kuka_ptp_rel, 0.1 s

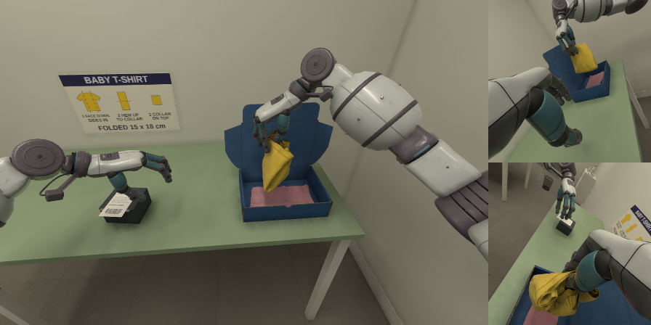R joints 98 37 -48 86 93 -87 -38, 792 -136 1047, 0 0 -100, 15 99 0, 0, tips 19 48 154, 31 63 155, 5 65 155. L joints 76 62 -46 106 108 -46 -39, 723 216 969, 19 -37 -91, -42 80 -42, 69, tips 22 -13 153, 30 -103 154, 6 -103 154. Torso joints 413. Base. Head -5 35. Camera 232 -8 1382, 82 -7 -57, -9 -100 0

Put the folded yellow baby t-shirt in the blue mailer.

R: PTP_REL {A1 0.00, A2 0.03, A3 0.01, A4 0.10, A5 0.00, A6 0.00, A7 0.06}
L: PTP_REL {A1 -0.03, A2 0.06, A3 0.02, A4 0.07, A5 0.02, A6 0.03, A7 0.00}
L: GRIP(69.5)
SET_base({forward 0.3, left -9.4, turn_left 0.06})
